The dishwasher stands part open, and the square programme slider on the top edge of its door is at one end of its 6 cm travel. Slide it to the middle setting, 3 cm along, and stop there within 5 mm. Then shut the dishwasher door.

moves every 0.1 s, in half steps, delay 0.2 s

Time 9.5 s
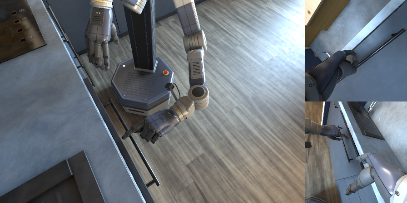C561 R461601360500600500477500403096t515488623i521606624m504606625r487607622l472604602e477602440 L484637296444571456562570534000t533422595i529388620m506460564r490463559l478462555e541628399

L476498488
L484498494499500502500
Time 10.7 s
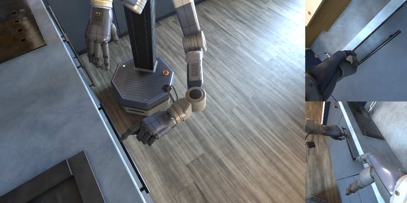C561 R461601360500600500478500403096t515488623i521606624m504606625r487607622l472604602e477602440 L487636298443569455562572533000t533422595i529390621m506460564r490463559l478462555e542629402

L552486537
L532490525
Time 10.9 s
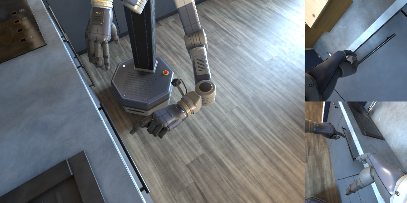C561 R461601360500600500478500403096t515488623i521606624m504606625r487607622l472604602e477602440 L495634303443569455562572533000t533422595i529390621m506460564r490463559l478462555e544631407

L514494512
hold
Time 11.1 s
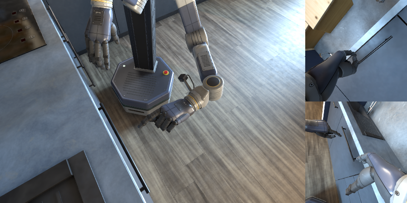C561 R461601360500600500478500403096t515488623i521606624m504606625r487607622l472604602e477602440 L499633306443569456562572533000t533422595i529390621m506460564r490463559l478462555e545631409

hold
hold
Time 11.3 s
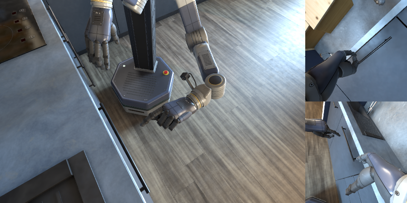C561 R461601360500600500478500403096t515488623i521606624m504606625r487607622l472604602e477602440 L500633306443569456562572533000t533422595i529390621m506460564r490463559l478462555e545631409

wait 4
L500498503
hold
hold
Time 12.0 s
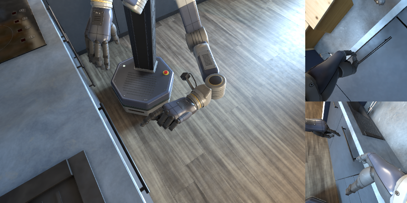C561 R461601360500600500478500403096t515488623i521606624m504606625r487607622l472604602e477602440 L500633306443569456562571533000t533422595i529390621m506460564r490463559l478462555e545631409

hold
hold
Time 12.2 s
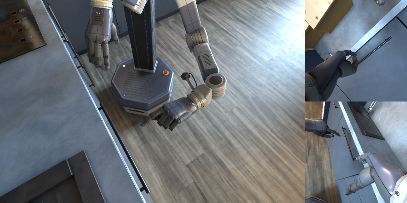C561 R461601360500600500478500403096t515488623i521606624m504606625r487607622l472604602e477602440 L500633306443569456562572533000t533422595i529390621m506460564r490463559l478462555e545631409

hold
hold
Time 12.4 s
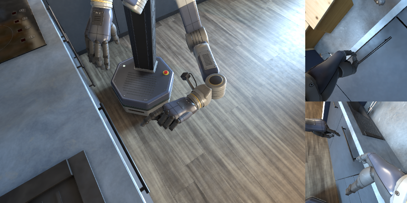C561 R461601360500600500478500403096t515488623i521606624m504606625r487607622l472604602e477602440 L500633306443569456562572533000t533422595i529390621m506460564r490463559l478462555e545631409

hold
hold
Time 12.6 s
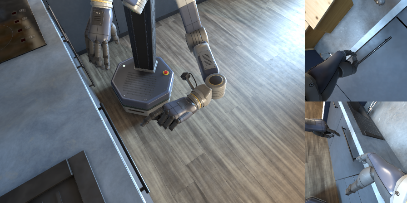C561 R461601360500600500478500403096t515488623i521606624m504606625r487607622l472604602e477602440 L500633306443569456562572533000t533422595i529390621m506460564r490463559l478462555e545631409

done
